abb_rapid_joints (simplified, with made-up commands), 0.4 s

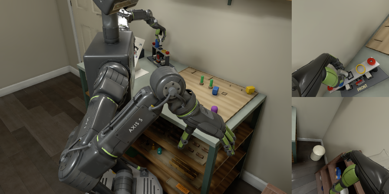R joints -34 75 79 119 89 -98 15, 314 -461 359, 0 0 -100, 100 0 0, 96, tips 15 -12 123, 21 106 124, 4 106 125, -13 107 122, -28 104 102. L joints 59 103 -78 50 129 -49 -37, 253 811 194, 1 -1 -100, -89 -45 0, 11, tips 15 -33 124, 24 -59 125, 6 -60 125, -10 -43 55, -22 -42 51. Torso joints 442. Base. Camera 174 -902 801, -2 84 -55, 100 1 -1
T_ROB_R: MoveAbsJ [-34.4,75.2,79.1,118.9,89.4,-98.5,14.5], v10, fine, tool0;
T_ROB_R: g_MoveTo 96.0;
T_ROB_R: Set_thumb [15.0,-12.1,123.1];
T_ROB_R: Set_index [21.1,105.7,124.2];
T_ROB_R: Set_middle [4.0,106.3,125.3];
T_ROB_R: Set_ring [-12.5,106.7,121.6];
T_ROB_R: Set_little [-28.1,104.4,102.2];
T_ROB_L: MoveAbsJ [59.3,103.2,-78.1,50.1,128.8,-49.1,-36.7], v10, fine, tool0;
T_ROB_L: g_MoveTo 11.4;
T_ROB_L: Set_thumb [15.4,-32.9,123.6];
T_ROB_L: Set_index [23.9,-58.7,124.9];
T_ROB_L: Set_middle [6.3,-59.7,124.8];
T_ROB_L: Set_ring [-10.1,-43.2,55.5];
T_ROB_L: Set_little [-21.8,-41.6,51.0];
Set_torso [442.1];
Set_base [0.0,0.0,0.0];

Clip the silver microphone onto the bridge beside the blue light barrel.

T_ROB_R: Set_thumb [14.9,-12.0,123.1];
T_ROB_L: MoveAbsJ [59.3,103.4,-78.5,50.5,128.9,-48.6,-36.6], v10, fine, tool0;
T_ROB_L: g_MoveTo 0.0;
T_ROB_L: Set_thumb [17.4,-51.0,117.2];
T_ROB_L: Set_index [22.0,-49.5,121.3];
T_ROB_L: Set_middle [5.9,-51.3,121.3];
T_ROB_L: Set_ring [-10.4,-42.8,55.7];
T_ROB_L: Set_little [-21.4,-41.5,51.0];
Set_base [0.0,-0.1,0.0];
